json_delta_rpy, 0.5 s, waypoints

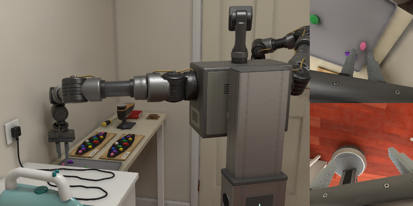R 513 -319 223, 0 0 -100, 0 -100 0, 110. L 339 719 55, 0 0 -100, 23 97 0, 24. Base. Camera -1220 582 679, 95 -18 -24, -19 -98 -2

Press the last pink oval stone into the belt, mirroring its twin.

{"right": {"position": {"x": 0.2, "y": -0.3, "z": -0.2}}, "left": {"position": {"x": -4.9, "y": 6.6, "z": -8.0}, "rotation": {"roll": 0.2, "pitch": -0.3, "yaw": 0.7}}, "base": {"forward": 0.1, "left": 0.0, "turn_left": 0.0}}
